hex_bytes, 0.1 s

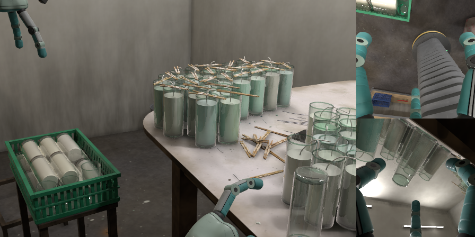R 142 382 554, 81 3 59, -59 0 81, 106, tips 0 -61 146, 53 31 147, -53 31 147. L -387 189 965, 0 100 0, 94 0 -34, 142, tips 0 82 147, 71 -41 147, -71 -41 147. Camera 453, 0 35 94, 100 -1 0

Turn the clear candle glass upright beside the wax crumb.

80C81589D8008008004DA800800800800800800800800800800800800800800800000800800800800800800800800800
